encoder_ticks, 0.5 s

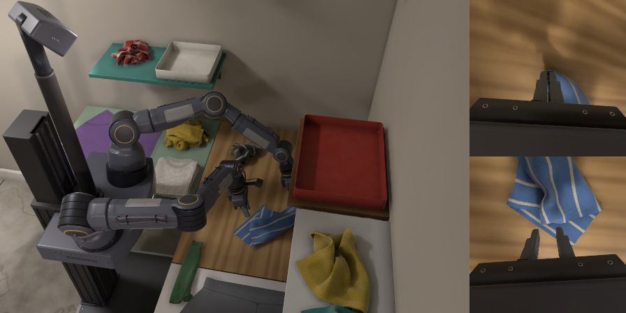R joints -8 89 49 72 -96 70 76, 526 122 824, 27 -2 -96, 10 -99 5, 27. L joints 20 76 26 48 -38 39 10, 724 221 812, 37 -24 -90, 5 -96 28, 2. Torso joints 568. Base. Camera 681 -927 2154, -13 70 -70, 99 16 -2
1961,3059,2607,2870,952,2839,2914,27,2278,2915,2345,2598,1617,2494,2159,2,568,0,0,2048

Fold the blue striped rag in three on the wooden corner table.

1963,3068,2614,2843,970,2835,2953,27,2283,2921,2356,2584,1620,2508,2129,4,568,0,0,2048
